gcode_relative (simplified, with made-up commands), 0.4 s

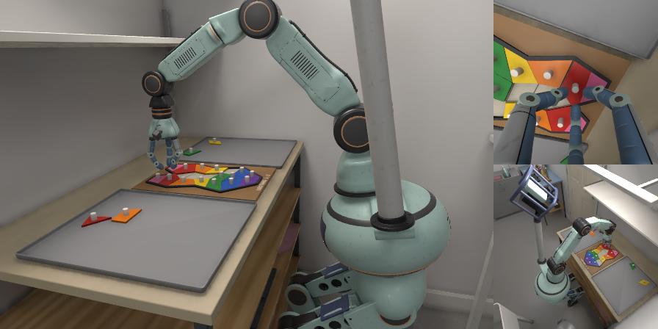R 525 30 71, 1 1 -100, 98 -22 0, 26, tips 0 -21 147, 18 11 146, -18 10 146. Base. Camera -13 917 404, 28 -90 -33, -96 -28 -4

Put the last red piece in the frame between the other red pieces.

G91 G1 X5.3 Y21.6 Z3.1 A0.0 B0.0 C0.0 S26.7
